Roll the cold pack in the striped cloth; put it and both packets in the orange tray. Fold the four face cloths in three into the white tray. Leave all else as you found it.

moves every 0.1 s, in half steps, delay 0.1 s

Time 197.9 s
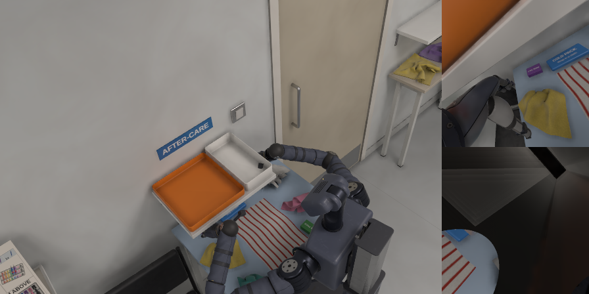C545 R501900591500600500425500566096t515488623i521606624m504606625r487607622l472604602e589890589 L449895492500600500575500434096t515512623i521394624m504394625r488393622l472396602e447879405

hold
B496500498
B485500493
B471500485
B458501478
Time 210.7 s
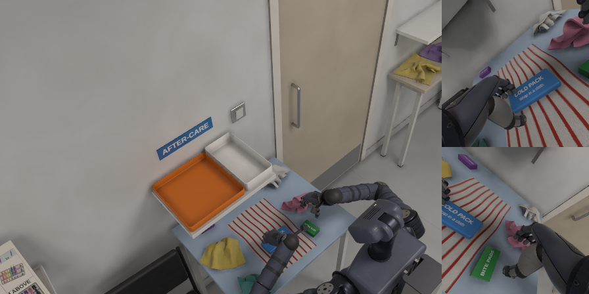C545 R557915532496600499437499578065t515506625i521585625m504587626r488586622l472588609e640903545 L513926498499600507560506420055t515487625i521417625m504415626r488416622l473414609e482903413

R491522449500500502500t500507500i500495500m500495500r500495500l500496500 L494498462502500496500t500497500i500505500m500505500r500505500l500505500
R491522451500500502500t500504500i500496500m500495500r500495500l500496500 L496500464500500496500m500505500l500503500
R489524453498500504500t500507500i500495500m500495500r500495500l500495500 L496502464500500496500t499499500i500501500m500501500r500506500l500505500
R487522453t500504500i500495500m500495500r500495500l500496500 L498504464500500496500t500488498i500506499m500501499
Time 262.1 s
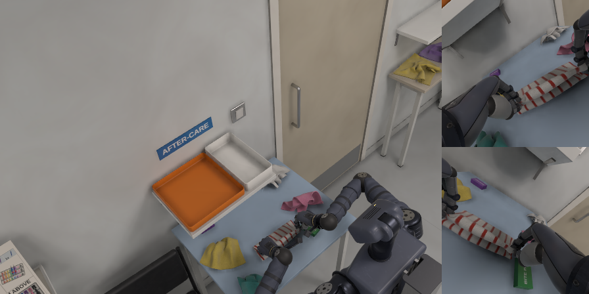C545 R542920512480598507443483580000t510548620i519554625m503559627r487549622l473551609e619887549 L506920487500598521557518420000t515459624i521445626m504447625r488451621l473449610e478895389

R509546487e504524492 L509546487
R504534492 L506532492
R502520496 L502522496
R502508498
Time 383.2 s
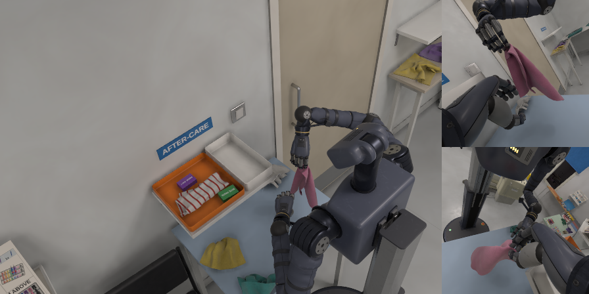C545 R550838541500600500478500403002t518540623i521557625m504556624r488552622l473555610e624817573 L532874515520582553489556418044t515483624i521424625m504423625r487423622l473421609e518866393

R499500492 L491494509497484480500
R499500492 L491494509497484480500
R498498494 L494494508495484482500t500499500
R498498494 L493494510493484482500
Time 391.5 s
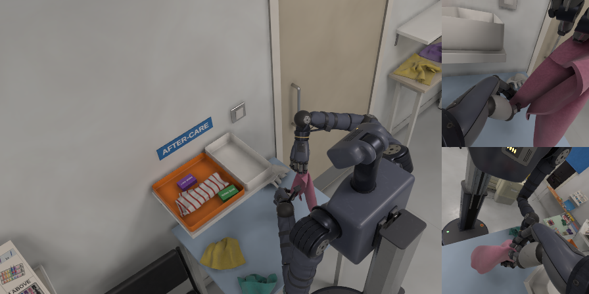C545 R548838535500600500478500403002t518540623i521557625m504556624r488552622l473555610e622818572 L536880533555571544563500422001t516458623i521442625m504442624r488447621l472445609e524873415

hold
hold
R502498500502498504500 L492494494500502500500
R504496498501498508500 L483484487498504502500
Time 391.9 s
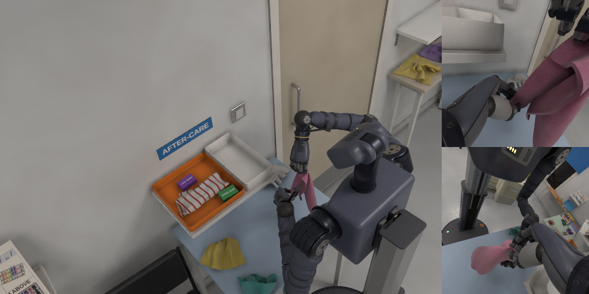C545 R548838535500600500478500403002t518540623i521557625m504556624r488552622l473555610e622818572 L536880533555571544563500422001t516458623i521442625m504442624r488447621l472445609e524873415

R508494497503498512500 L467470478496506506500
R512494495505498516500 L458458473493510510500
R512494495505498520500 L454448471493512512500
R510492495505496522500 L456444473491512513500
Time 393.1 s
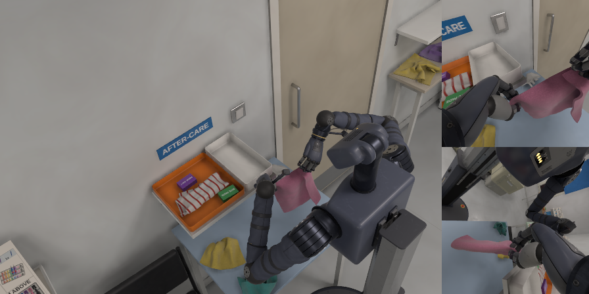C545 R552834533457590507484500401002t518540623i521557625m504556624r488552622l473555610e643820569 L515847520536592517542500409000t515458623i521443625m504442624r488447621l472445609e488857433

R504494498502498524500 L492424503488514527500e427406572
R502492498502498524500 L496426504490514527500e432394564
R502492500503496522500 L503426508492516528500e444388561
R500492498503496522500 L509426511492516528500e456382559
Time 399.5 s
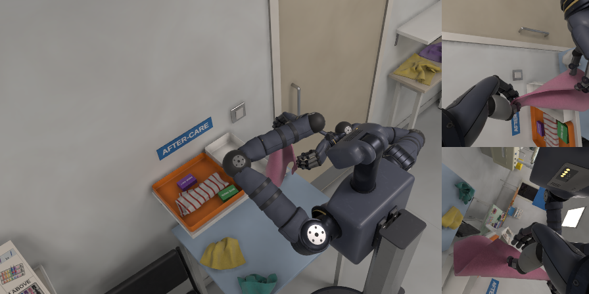C545 R545823533405530510490501401028t515526624i521568625m504568625r487569622l473571610e667829554 L525784536433574507490500401000t515457623i521443625m504443625r488448621l472445609e483749471

R524528498502500506500m500503500
R518530497502500506500t500497500i500503500m500503500
R512524499e521500479
R506514500500500502500i500501500e511498489
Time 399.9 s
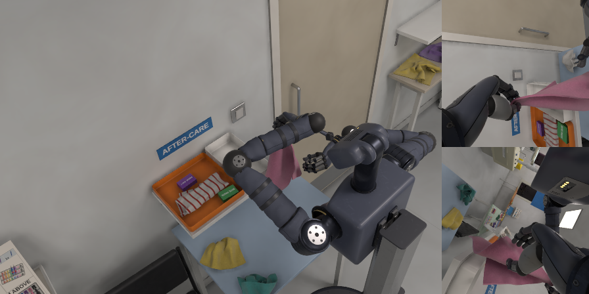C545 R551828532404526510490500401037t515521624i521573625m504573625r487574622l473576610e675828547 L525784536433574507490500401000t515457623i521443625m504443625r488448621l472445609e483749471

R502506500e506502494
Re502500500
hold
hold
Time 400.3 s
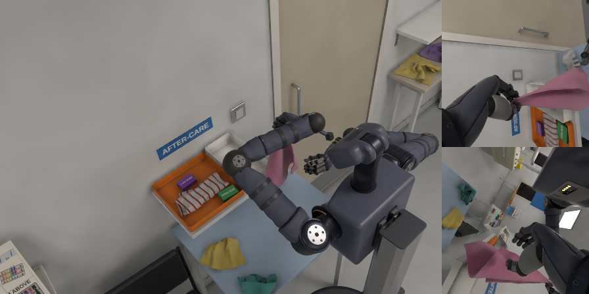C545 R552830532404525510490500401039t515520624i521574625m504574625r487574622l473576610e677828546 L525784536433574507490500401000t515457623i521443625m504443625r488448621l472445609e483749471

hold
hold
hold
hold
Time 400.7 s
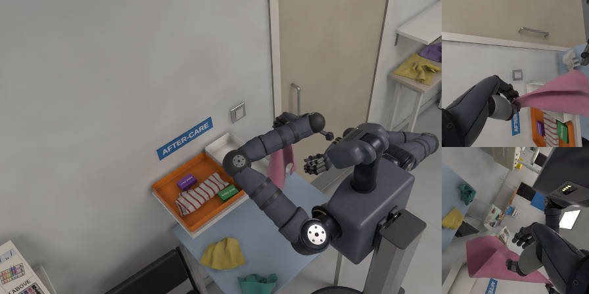C545 R552830532404525510490500401039t515520624i521574625m504574625r487574622l473576610e677828546 L525784536433574507490500401000t515457623i521443625m504443625r488448621l472445609e483749471

hold
hold
hold
hold
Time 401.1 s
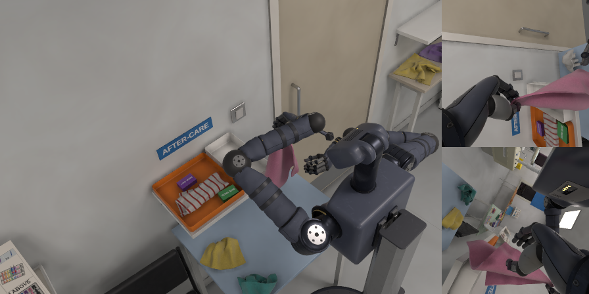C545 R552830532404525510490500401039t515520624i521574625m504574625r487574622l473576610e677828546 L525784536433574507490500401000t515457623i521443625m504443625r488448621l472445609e483749471

hold
hold
hold
hold
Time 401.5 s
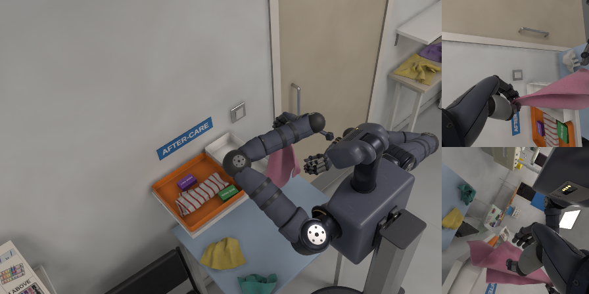C545 R552830532404525510490500401039t515520624i521574625m504574625r487574622l473576610e677828546 L525784536433574507490500401000t515457623i521443625m504443625r488448621l472445609e483749471

hold
hold
hold
hold
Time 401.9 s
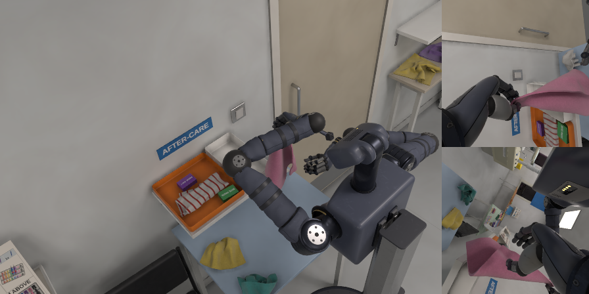C545 R552830532404525510490500401039t515520624i521574625m504574625r487574622l473576610e677828546 L525784536433574507490500401000t515457623i521443625m504443625r488448621l472445609e483749471

hold
hold
hold
hold
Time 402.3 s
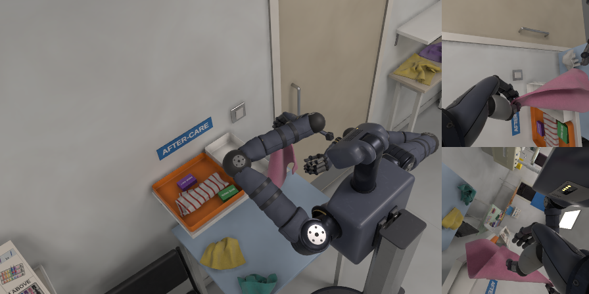C545 R552830532404525510490500401039t515520624i521574625m504574625r487574622l473576610e677828546 L525784536433574507490500401000t515457623i521443625m504443625r488448621l472445609e483749471

hold
hold
hold
hold
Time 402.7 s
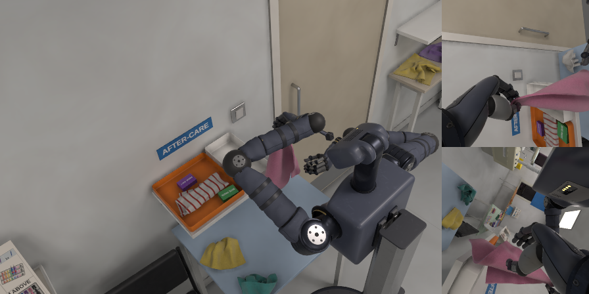C545 R552830532404525510490500401039t515520624i521574625m504574625r487574622l473576610e677828546 L525784536433574507490500401000t515457623i521443625m504443625r488448621l472445609e483749471

hold
hold
hold
hold
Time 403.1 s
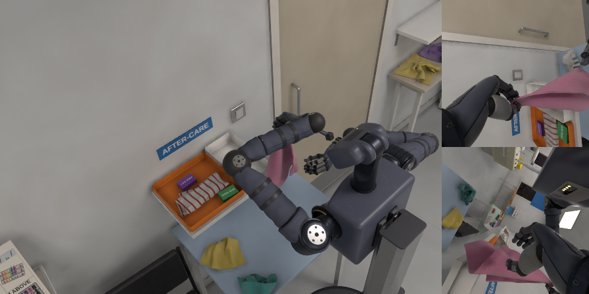C545 R552830532404525510490500401039t515520624i521574625m504574625r487574622l473576610e677828546 L525784536433574507490500401000t515457623i521443625m504443625r488448621l472445609e483749471

hold
hold
hold
hold
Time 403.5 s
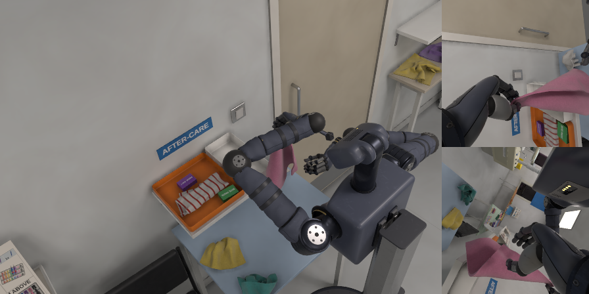C545 R552830532404525510490500401039t515520624i521574625m504574625r487574622l473576610e677828546 L525784536433574507490500401000t515457623i521443625m504443625r488448621l472445609e483749471

hold
hold
hold
hold
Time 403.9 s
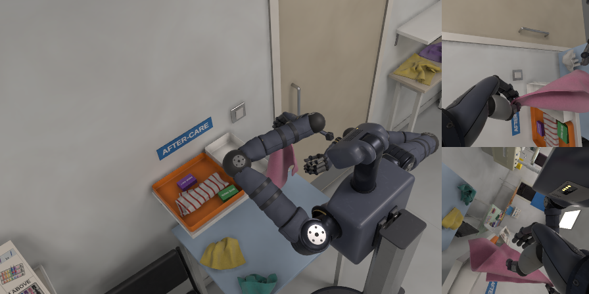C545 R552830532404525510490500401039t515520624i521574625m504574625r487574622l473576610e677828546 L525784536433574507490500401000t515457623i521443625m504443625r488448621l472445609e483749471

hold
hold
hold
hold
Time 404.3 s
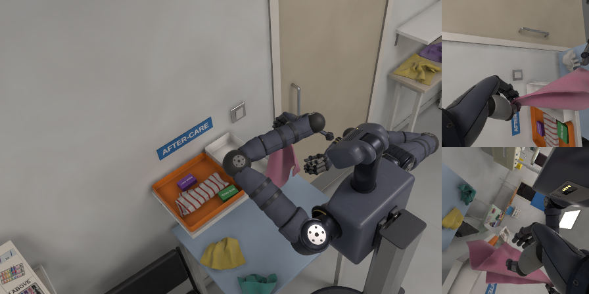C545 R552830532404525510490500401039t515520624i521574625m504574625r487574622l473576610e677828546 L525784536433574507490500401000t515457623i521443625m504443625r488448621l472445609e483749471

hold
hold
hold
hold
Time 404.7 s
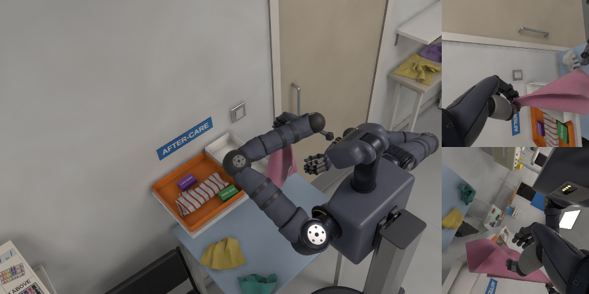C545 R552830532404525510490500401039t515520624i521574625m504574625r487574622l473576610e677828546 L525784536433574507490500401000t515457623i521443625m504443625r488448621l472445609e483749471

hold
hold
hold
hold
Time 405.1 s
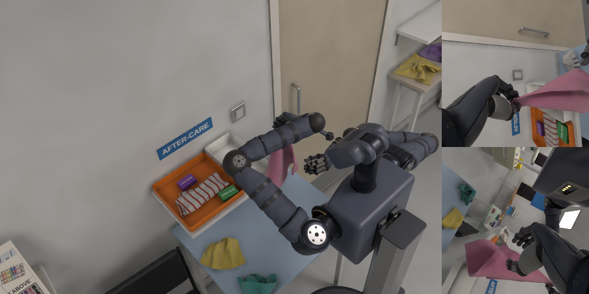C545 R552830532404525510490500401039t515520624i521574625m504574625r487574622l473576610e677828546 L525784536433574507490500401000t515457623i521443625m504443625r488448621l472445609e483749471

hold
hold
hold
hold
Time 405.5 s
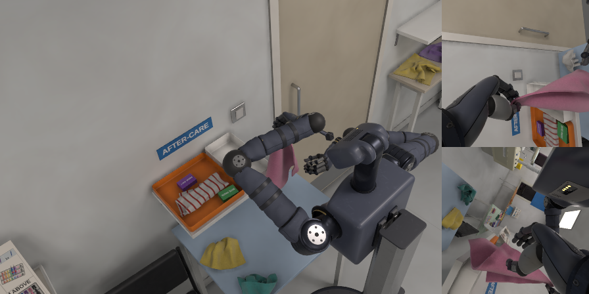C545 R552830532404525510490500401039t515520624i521574625m504574625r487574622l473576610e677828546 L525784536433574507490500401000t515457623i521443625m504443625r488448621l472445609e483749471

hold
hold
hold
hold
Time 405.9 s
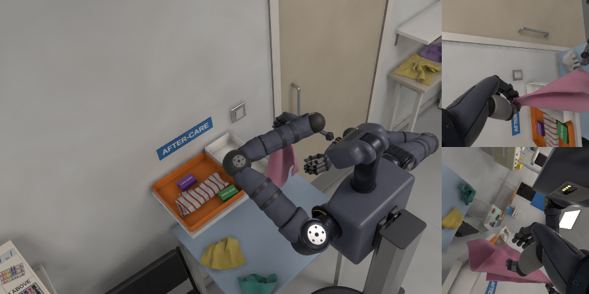C545 R552830532404525510490500401039t515520624i521574625m504574625r487574622l473576610e677828546 L525784536433574507490500401000t515457623i521443625m504443625r488448621l472445609e483749471

hold
hold
hold
hold
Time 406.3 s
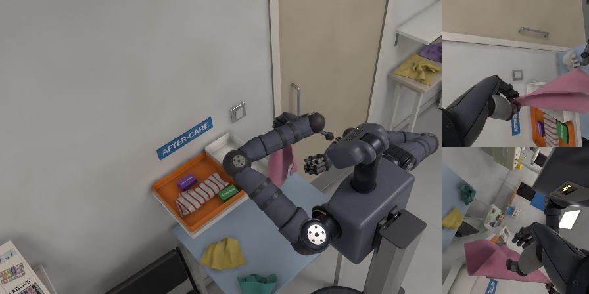C545 R552830532404525510490500401039t515520624i521574625m504574625r487574622l473576610e677828546 L525784536433574507490500401000t515457623i521443625m504443625r488448621l472445609e483749471

hold
hold
hold
hold
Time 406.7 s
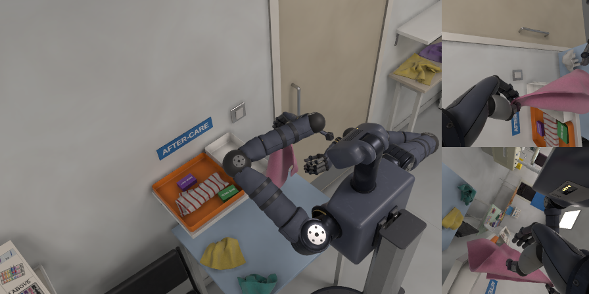C545 R552830532404525510490500401039t515520624i521574625m504574625r487574622l473576610e677828546 L525784536433574507490500401000t515457623i521443625m504443625r488448621l472445609e483749471

hold
hold
hold
hold
